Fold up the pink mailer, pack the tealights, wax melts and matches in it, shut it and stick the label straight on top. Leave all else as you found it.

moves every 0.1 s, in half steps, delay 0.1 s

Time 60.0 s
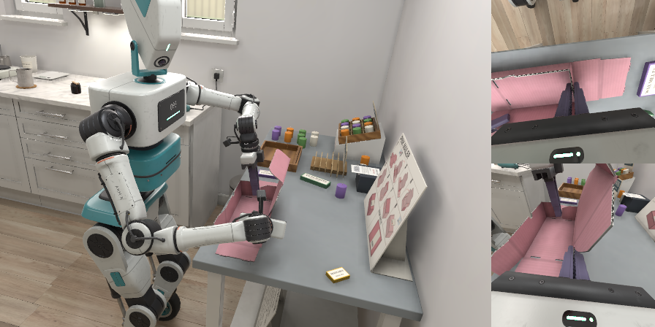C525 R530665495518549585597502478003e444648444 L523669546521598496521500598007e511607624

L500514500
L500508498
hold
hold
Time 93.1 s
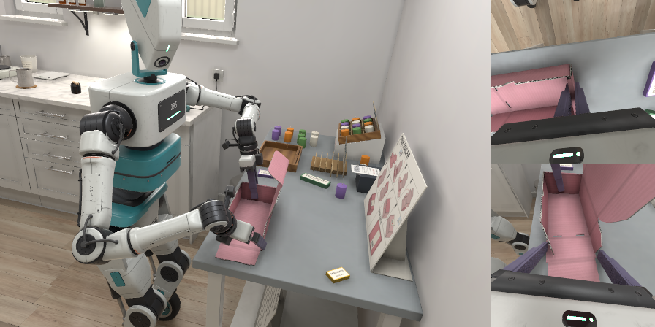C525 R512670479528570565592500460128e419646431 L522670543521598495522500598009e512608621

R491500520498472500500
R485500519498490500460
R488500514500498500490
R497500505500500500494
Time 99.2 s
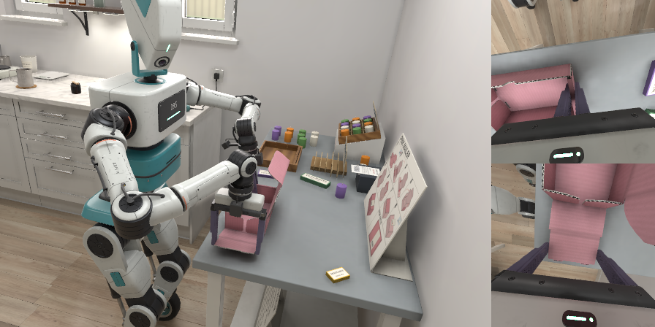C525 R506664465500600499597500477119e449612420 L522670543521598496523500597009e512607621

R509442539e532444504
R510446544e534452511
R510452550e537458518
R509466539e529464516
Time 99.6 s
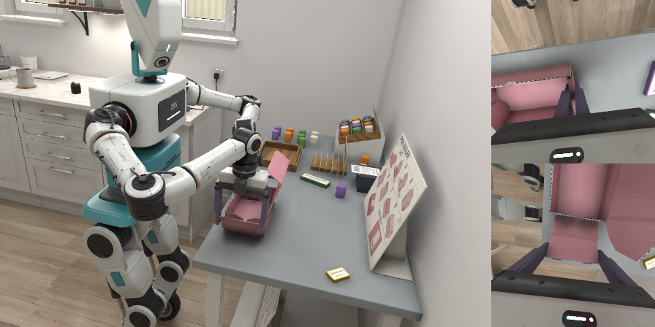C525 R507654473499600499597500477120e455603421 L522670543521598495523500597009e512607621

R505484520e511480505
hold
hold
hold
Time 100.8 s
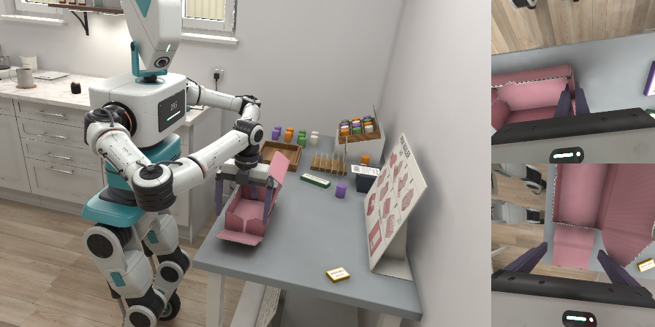C525 R508650477500600500598500479128e459599423 L522670543520598495523500597009e512608621

R492494459496448483460
R490494456496444483460
R488498458496442484460
R488502458494442484460
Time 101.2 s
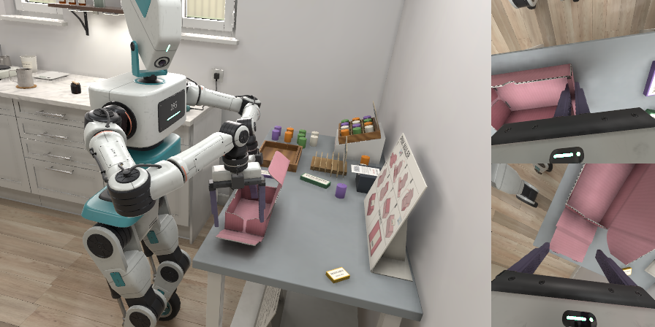C525 R507649468513599500598487517107e449598417 L522670543520598495523500597009e512608621

R488508460494444484460
R487514462496444483460
R487518464496442483460
R486522465496442483460
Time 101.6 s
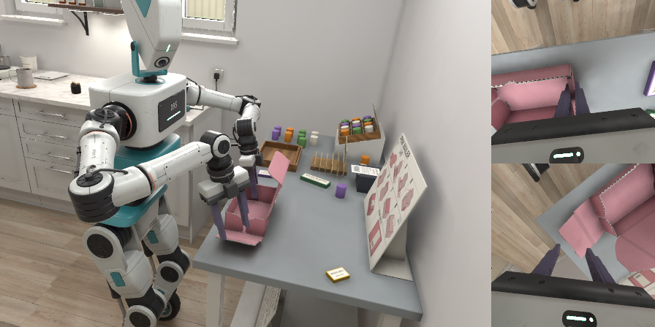C525 R503652458527596505575476562047e427598408 L522670543520598495523500597009e512608621

R489532470502444484473
R491544479508444485500
R494554490514444487500
R498564500520444487500
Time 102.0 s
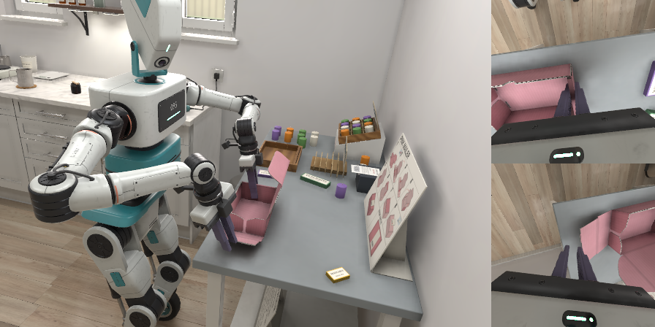C525 R501660454532593520544467584020e414597406 L522670543520598495523500597009e512608621

R503548511521458489500
R509510529518480492500
R511480546518494494528
R512466551520500495500
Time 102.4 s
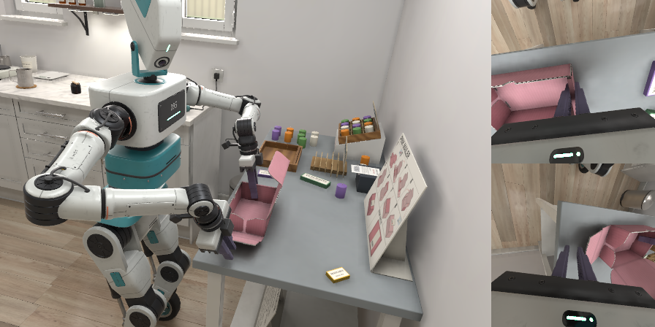C525 R503666458531585542520451585020e411599406 L522670543520598496523500597009e512608621

R510464556522500495500
R514466559522500493500
R513472563522500495500e514504502
R515476564522500495500e518506503
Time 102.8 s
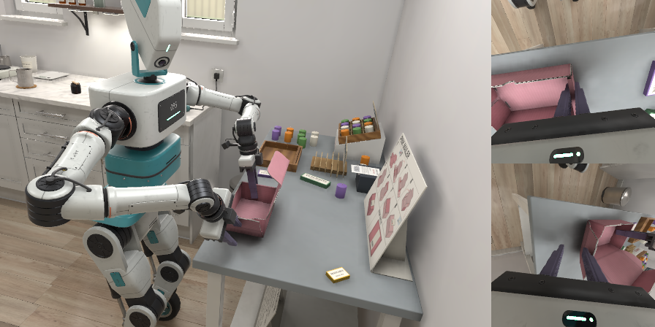C525 R505658470534576555517437576048e412600407 L522670543521598496523500597009e512608621

R515484564520500495500e518512503
R513494561516500496500e524514504
R513504555509500498500
R512510549
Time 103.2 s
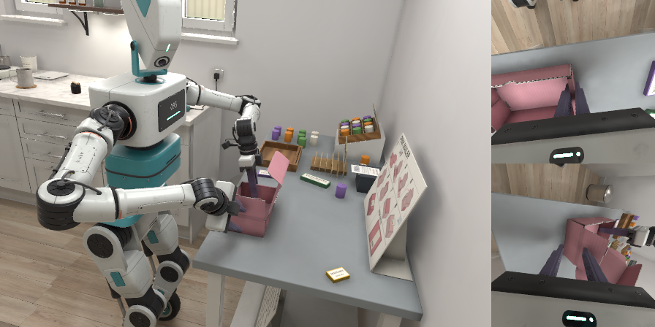C525 R509656485537567565516427567048e418603407 L522670543521598495523500597009e512607621

R508516543493498502500
R507520537480498505500
R506520533469500509500
R504518526460500510500
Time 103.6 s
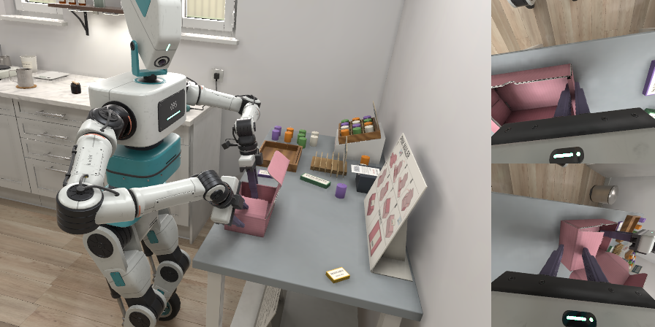C525 R510659492535574558517434573048e424605409 L522670543521598496523499597009e512607621

R504520516456500511500
R502522507454500511500
R502522500454500511500
R500522498454500511500e590482546
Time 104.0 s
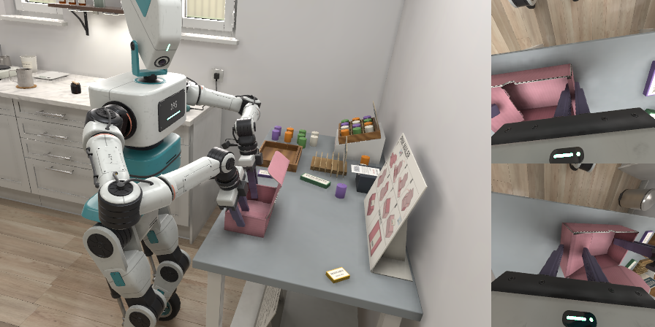C525 R511663496528591532521462590048e443605415 L522670543521598495523500597009e512607621

R501522494454500511500
R500520492454500511500
R499512489463500507460
R497506487
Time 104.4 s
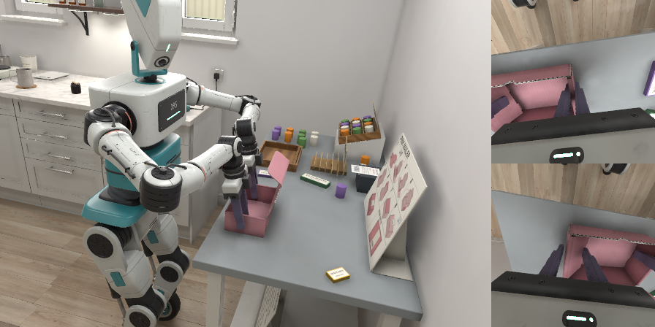C525 R511667495521598500522495597048e461601426 L522670543521598495523500597009e512607621

R498502485496500501500
R498502485
R497500489
hold
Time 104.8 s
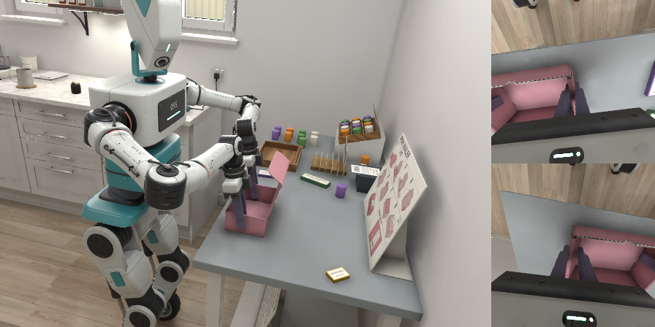C525 R511667492521598496523499597021e463600428 L522670542521598495522501597009e512608621

hold
hold
R499504498
R500510498
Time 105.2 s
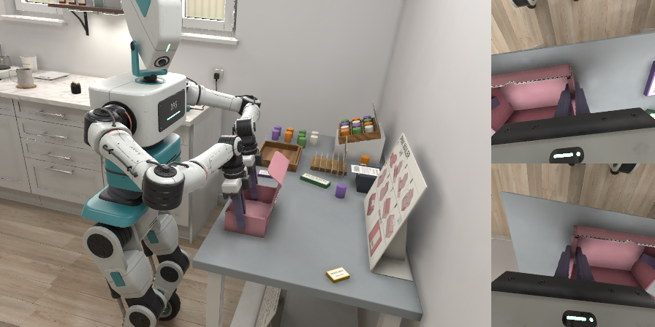C525 R510667492520598497523499597014e463600427 L522670543521598495523500597009e512608621

R500516500
R498522500
R499528498
R499534498
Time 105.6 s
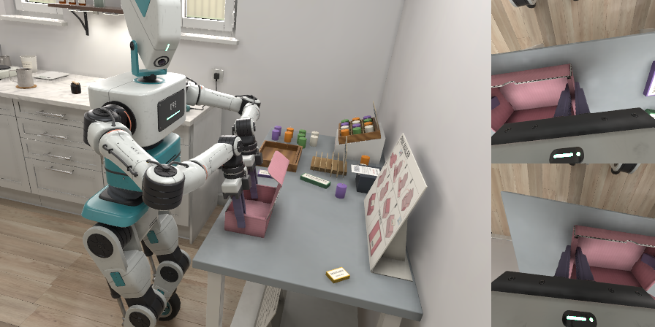C525 R510667492521598496523499597013e463600427 L522670543521598495522500597009e512607621

R499542498
R499546498
R498546500
hold
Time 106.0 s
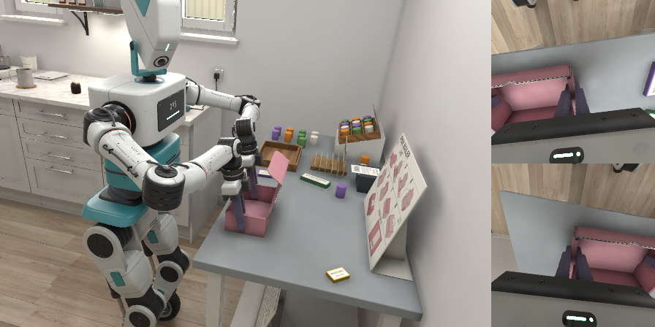C525 R510670492521598495523501597010e463601428 L522670543521598495522500597009e512608621

hold
hold
R498510500502500500495
R498506500502500500495
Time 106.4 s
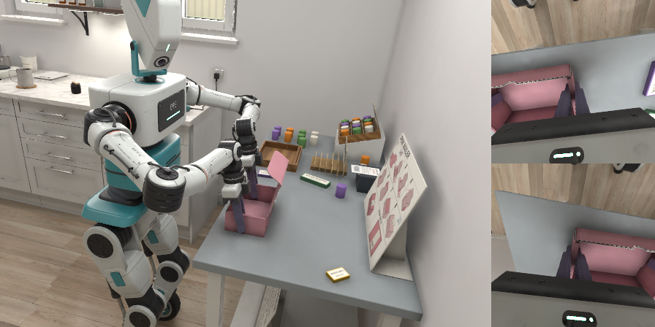C525 R510671492521598495523500597010e463602428 L522670543521598496522500597009e512608621

R498506500500500502495
hold
hold
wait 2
R500502502502500500521 L500496498500500502521
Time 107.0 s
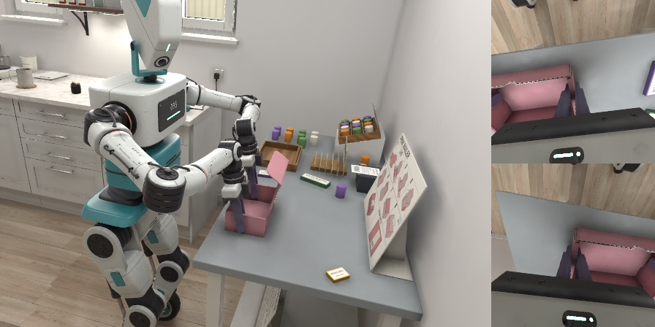C525 R510671492521598495523500597009e463602428 L522670543521598496523500597009e512607621

R500498502 L500494498
L500494500
R500492502 L500490500
R500462500 L500458502500498502500
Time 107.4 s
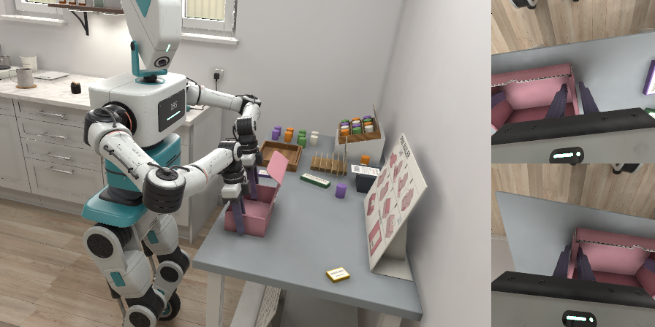C525 R510671492520598496523500597030e463602428 L522668543520598495523500597030e512607621

R500430498 L501422502499494504500
R502418492507506504500 L507420512492482516500
R502428486514516510500 L511440523484470531500
R500450477523524516500 L513462528480464538500
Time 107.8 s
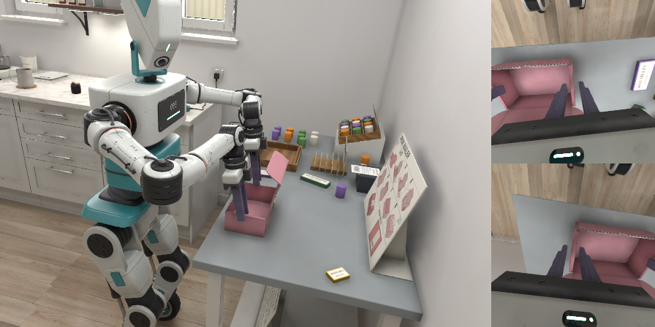C525 R510656490518598499526496596030e462596426 L523654545513599492513506599030e513601622

R499470473530530518518 L514476526478462540518
R497480470532534519500 L514484526478462540500
R497484470532534519500 L513486528479464540500
R499486471532534519500 L513486528479464540500
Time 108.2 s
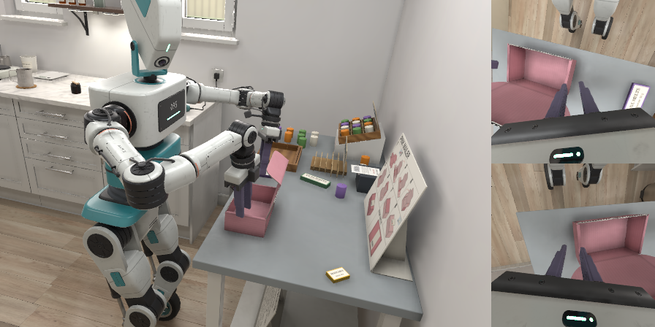C525 R510650485507598518549481585045e455595420 L526648551487596475480522596030e509602634

R500486469532532519500 L514486526478462538500
R500484469532532519500 L514486524478462538500
R499486471532534519500 L515486522478464540500
R501486473532534519500 L518488517478464540500
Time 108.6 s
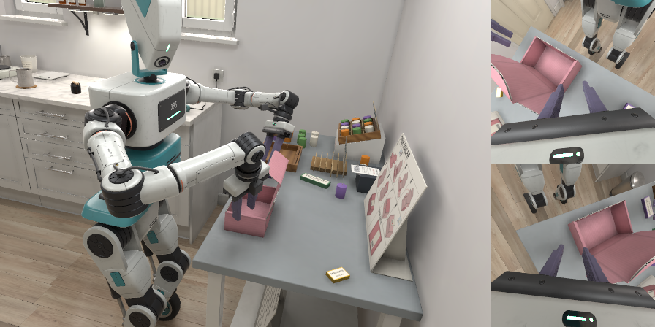C525 R510646478501591541572471563048e446598415 L529645556470583454447526581048e503605643

R504488474532534519500 L521488514479462540500
R512490476532532519500 L525490508479462540500
R519492482532532519500 L526492503478464538500
R524496486532534519500 L529494499478464538500
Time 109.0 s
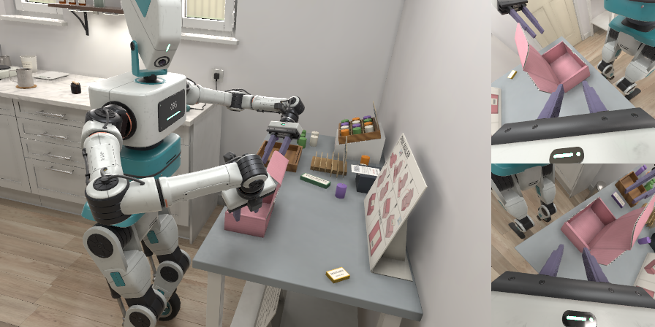C525 R512643473501578562589470535048e439600412 L534642559464563431420517558048e498609648

R528496488532534519500 L533492494478462540500
R530496489532534519500 L531494491478462540500
R532498489532532519500 L532494489478464540500
R534498490532534519500 L531494483478464540500
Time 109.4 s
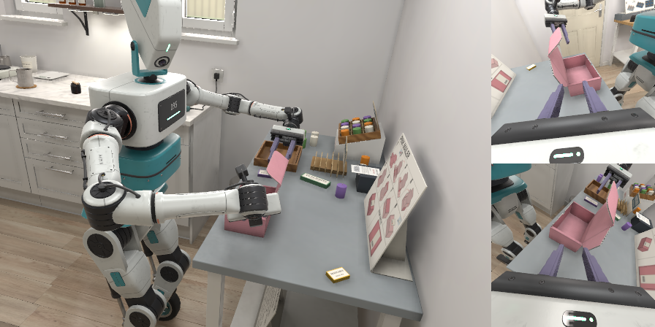C525 R518643470509561578598480504048e437604412 L541641558471540413405498531048e494614650

R534498490532534519500 L528494472478468540500
R532498489532534519500 L514496446482486530500
R532498489532534519500e486514498 L498498417487504517500
R532498488533534517500e482514497 L486498401492510506500
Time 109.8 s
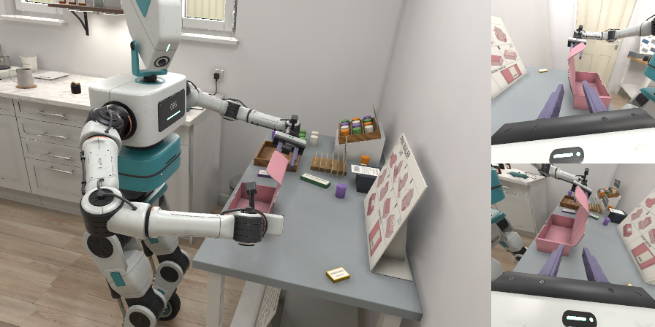C525 R525642468523543587597497476048e435609412 L545640548477519405404476518048e493620648

R534498488533534517500e480516499 L480500402498506501500
R536500487529538516500 L478500416500502500500
R542502490523538514500 L483500436500500500460
R539502518512528509500 L492500465500500500460
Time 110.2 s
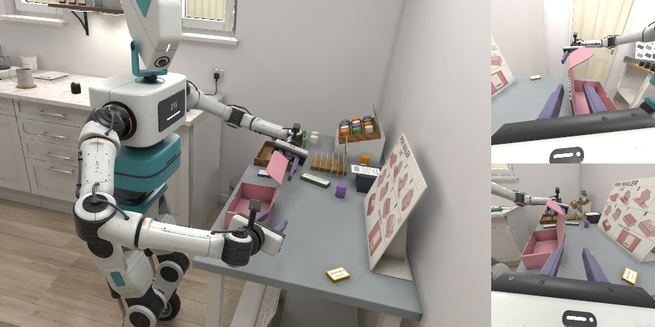C525 R534642465546526585584519449048e429612412 L541639527473517405406475522048e499625636

R531502541503516503500 L499500489500500498460
R516502535500508500500
L500500502500500500473
hold
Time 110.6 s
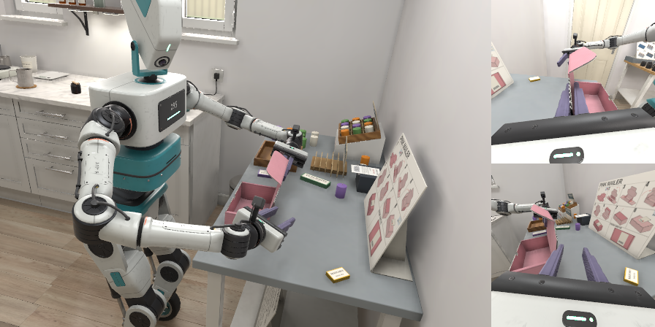C525 R538642471552525582579521443048e430613412 L541639526473517405406475522006e499625635

hold
hold
hold
hold
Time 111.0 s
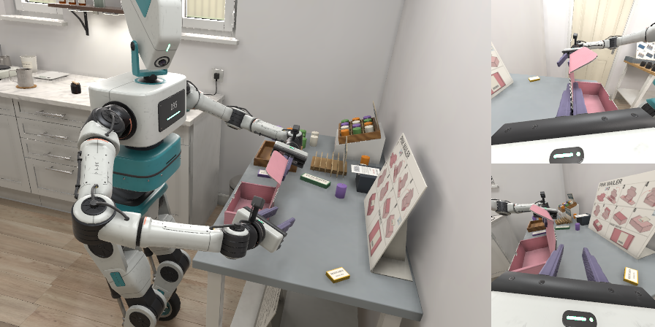C525 R538642471552525582579521443048e429613412 L541640526473517405406475522002e499625635

hold
R476494514502488499500
R452488533504476499500
R453486546506470500500
R465488557507466498500
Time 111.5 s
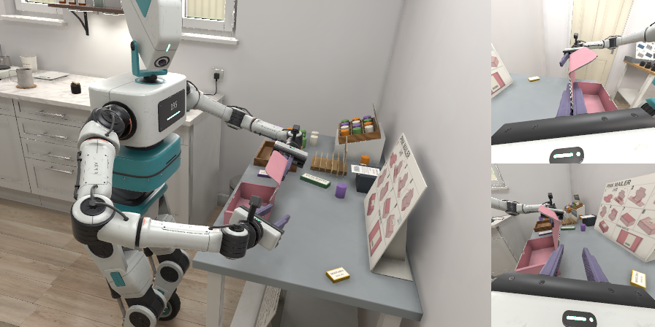C525 R532641475542523588585522453048e430614412 L541640526472517406406475523002e499625635

R481492567509464498500
R496496571509466498500 L500500498
R506500564504478499500
R512500551500492500482e531502516
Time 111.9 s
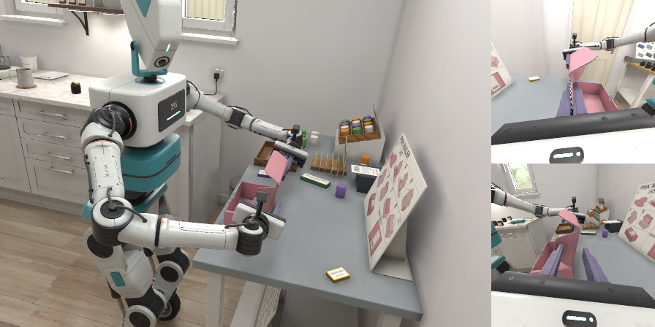C525 R528639487522517596594523475048e439617417 L541639526473517405406475523002e499625635

R513502536e518498509
R515502529
R516504519
R516504510
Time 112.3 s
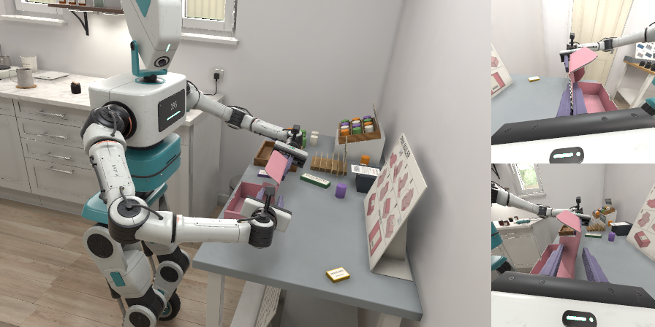C525 R531639495518517597595523478048e445618420 L541639526473517405406475523002e499625635

R514502502500502500467
R508502500
hold
hold
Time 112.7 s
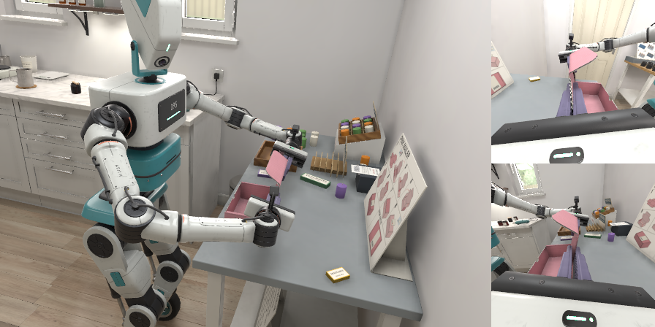C525 R533640497518517597595523479007e448619422 L541640526473517405406475522002e499625635

hold
L498500500500500500540
L498500500500500500540
L500500500500500500540
L502500500500500500533
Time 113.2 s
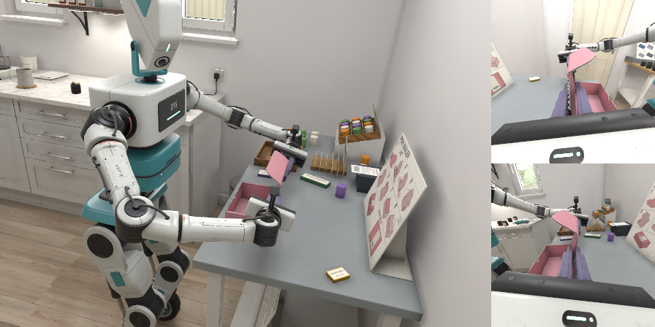C525 R534640497518517597595523478007e448619422 L541639526473517405406475522026e499625635

hold
hold
L500500500
hold
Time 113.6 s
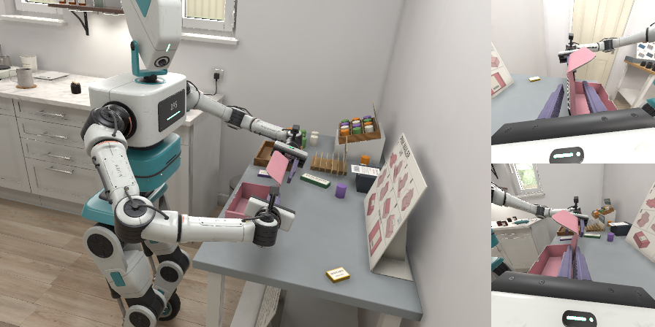C525 R534640497518517597595523478007e447619422 L541639526473517405406475522048e499625635

L503500519
L513500555
L519500579e487484534
L521500586500498500500e487482536
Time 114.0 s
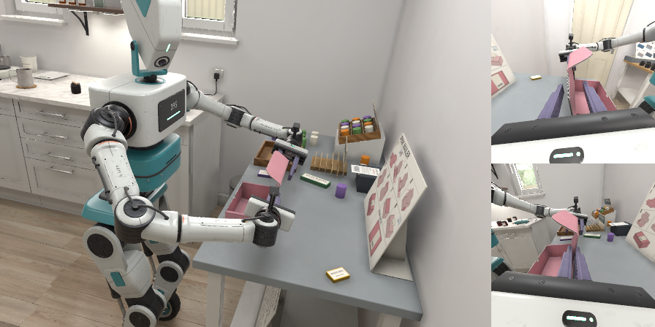C525 R534640497518517597595523478007e447619422 L543639536474517405406476522048e497624640

L520500584502490500500e476482547
L520500584504478499500
L532504568507468498500
L554510541509458498500
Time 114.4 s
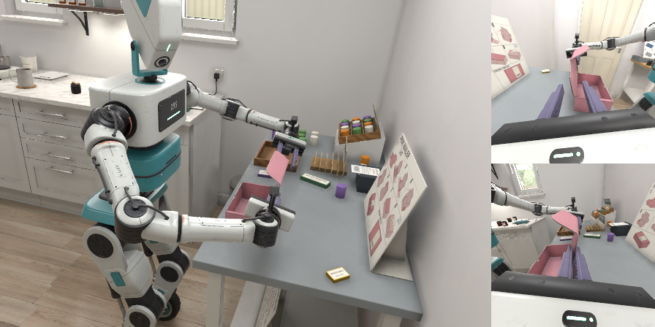C525 R534640497518517597595523478007e447619422 L547640552485520403403476510048e492620649

L553512501509462498500
L531508467506474500500
L496502458502492500500
L459492473498512500500
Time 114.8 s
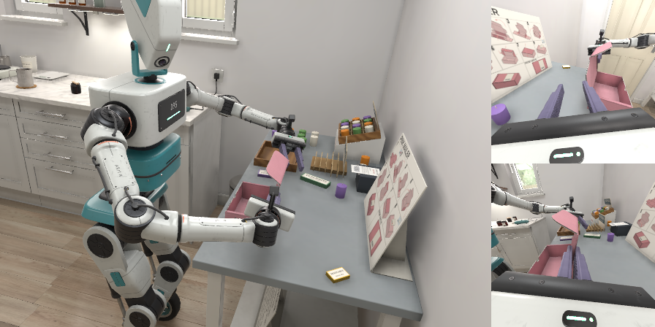C525 R534640496519517597595523478007e447619422 L556641551508525404404477486047e487618655

L436488475494526500500
L436490469491532502500
L445492457491536502500
L457494444493538502500
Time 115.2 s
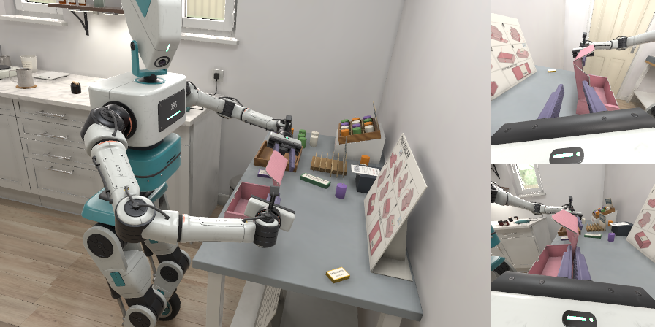C525 R533640497518517597595523479007e448619422 L543639544487519403403476509048e490621651

L468496440495530503500
L480500448498514501500
L490500458498504500482
L497500464
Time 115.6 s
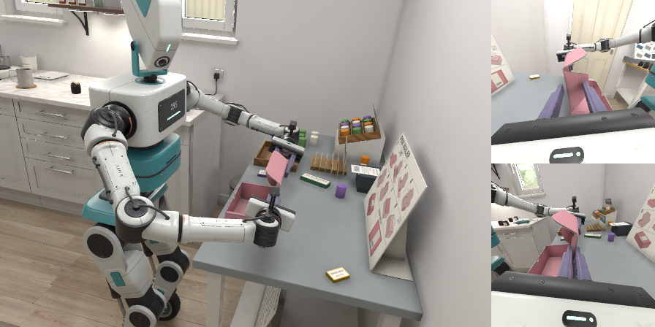C525 R534640497518517597595523479007e448619422 L539639534473517405406475522048e496624642

L503502472
L507504479
L511504488500498500460
L507502496500500500490
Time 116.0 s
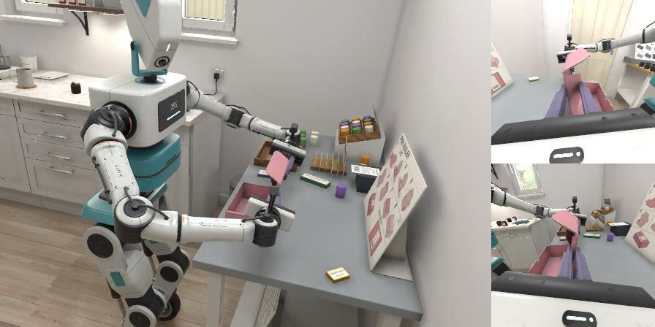C525 R533640497518517597595523478007e447619422 L540639528473516405406475522020e498625638

L500500498500500500490
hold
L500500500
hold
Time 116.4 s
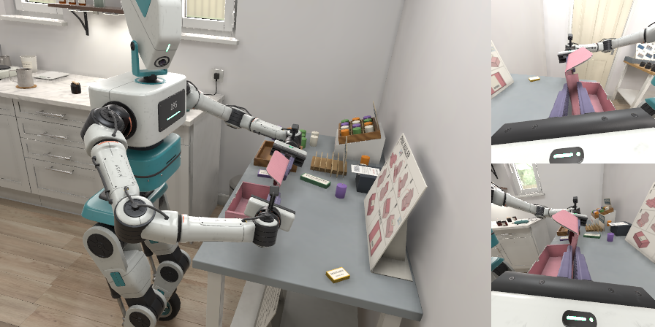C525 R534640497519517597595523478007e447619422 L540639528473516405406475522020e498625637

R500500500
hold
hold
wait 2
R502500499498502500540 L500500500502500500540
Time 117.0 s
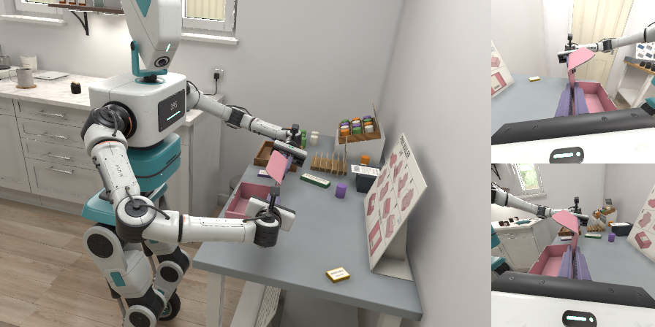C525 R533640497517517597595523479007e448619422 L541639528473516405406476522006e498625637

R502500499498502500540 L500500500502500500540
R502502500498504500540 L500500500502500500540
R502502500498504500540 L500500500500498500540
R500500500500502500540 L500500500500500500540
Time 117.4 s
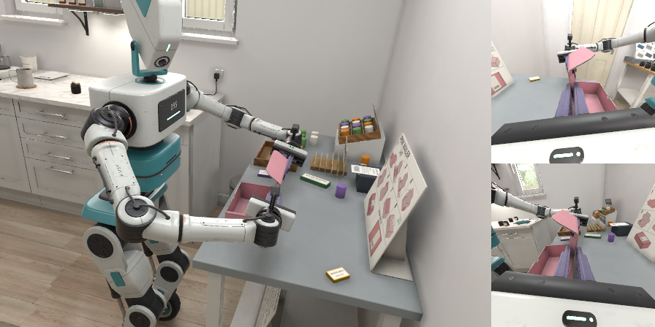C525 R534640497518517597595523478026e448619422 L541639528473517405406475523008e499625637

R500500500500500500538 L500502500502500500540
L500500498500500500537
L500500500
hold
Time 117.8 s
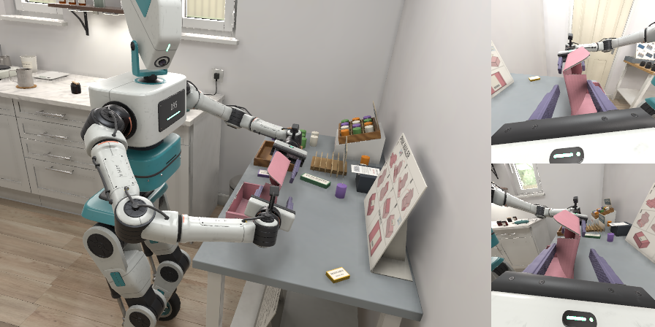C525 R534640497518517597595523478084e447619422 L541639528473517405406475522081e498625637

hold
R496500501 L498500501
R489498501 L491498504
R483496504 L482496506
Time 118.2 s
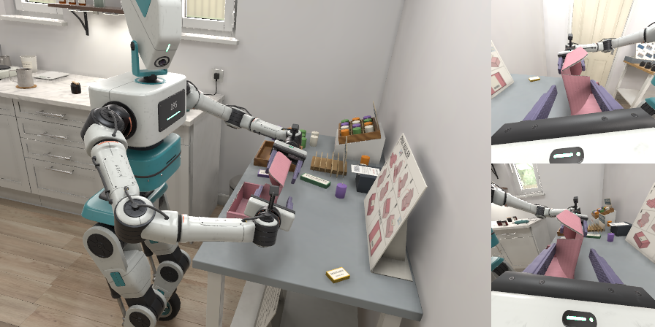C525 R533640497518517597595523478084e447619421 L540639528473517405406476523083e498625637

R476494506 L474494506
R473494501 L473492510e489490526
R476494496 L480494513
R478496472 L494496533
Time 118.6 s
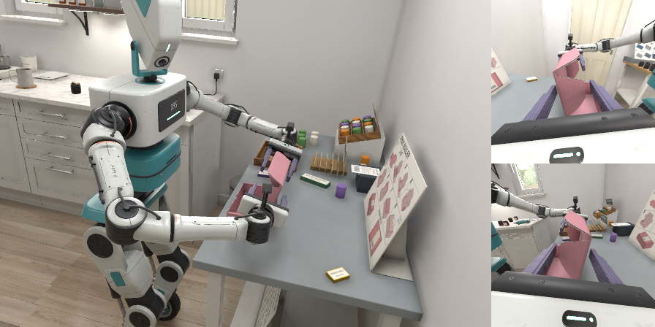C525 R529639497519517597595523478084e443618419 L535638530473517405406476522083e496624642

R478498434 L509498568
R476500409 L519500594
R473500402 L522500599
R480500425 L518500577
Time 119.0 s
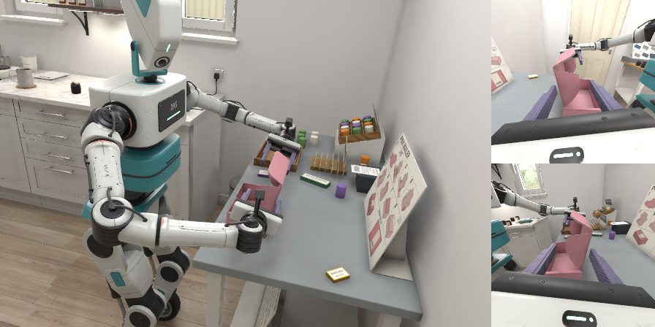C525 R524638485519517597595523478084e437616415 L537638543474517405406476522083e492622648

R490500465 L508500535
R500500494 L500500506
hold
hold
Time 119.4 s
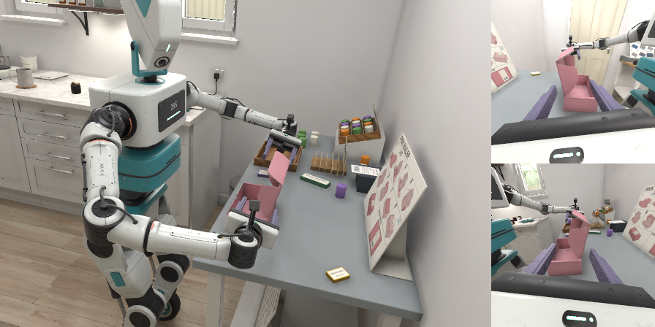C525 R521638475518517597595523478084e434615414 L539637553473516405406476522083e490620651

hold
L527510517522508487540
L553520536544516474540
L561522542551518470540
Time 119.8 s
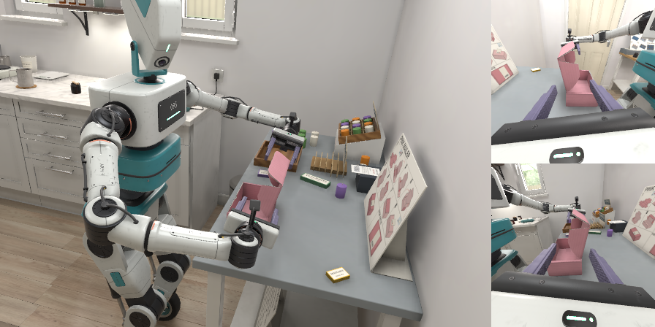C525 R521638475518517597595523478084e434615414 L544639557470534411405481525083e496616647

L557524543551518470540
L559522544551518470528
L561522544551518470500
L559524544552518468500
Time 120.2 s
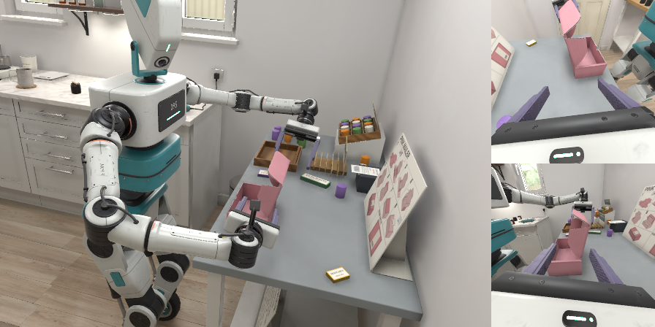C525 R521638475518517597595523478084e434615414 L557644567471570435406491533123e507604636

L559524544552518468500
L559522544550518467500
L561522544550518467500
L561524544552518468500
